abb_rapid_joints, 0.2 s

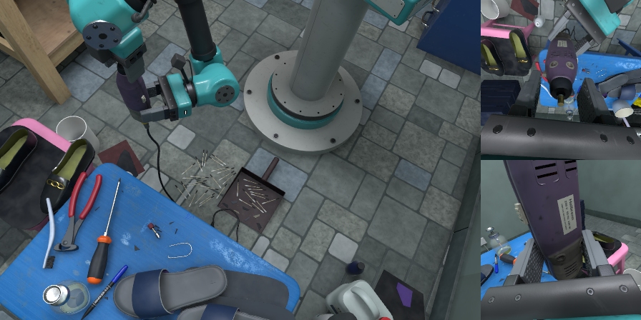R joints -5 92 89 -157 100 161, 721 -23 208, 94 -35 6, -35 -94 0, 53. L joints -12 69 62 156 -56 -141, 731 -27 352, 0 0 -100, -21 98 0, 50. Camera 895 433 917, -32 -27 -91, -74 67 7
T_ROB_R: MoveAbsJ [-5.2,91.8,88.5,-156.7,100.3,161.1], vmax, fine, tool0;
T_ROB_R: g_MoveTo 53.2;
T_ROB_L: MoveAbsJ [-12.0,68.7,61.8,155.9,-56.2,-141.2], vmax, fine, tool0;
T_ROB_L: g_MoveTo 50.3;

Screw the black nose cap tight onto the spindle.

T_ROB_R: MoveAbsJ [-5.2,91.8,88.5,-156.8,100.6,161.2], vmax, fine, tool0;
T_ROB_R: g_MoveTo 13.3;
T_ROB_L: MoveAbsJ [-12.0,68.5,61.9,155.9,-56.4,-141.1], vmax, fine, tool0;
